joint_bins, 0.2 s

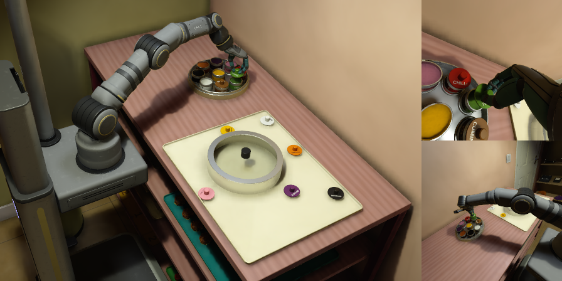R joints -21 59 6 44 -42 63 74, 659 164 88, 0 0 -100, 81 -59 0, 9, tips 13 28 104, 18 50 105, 4 50 105. Torso joints 525. Base. Camera -244 -1098 1141, 40 62 -67, 86 -50 5

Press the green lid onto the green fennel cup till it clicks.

128 128 128 130 128 126 130 0 128 128 128 128 128 128 128 128 128 128 128 128 128
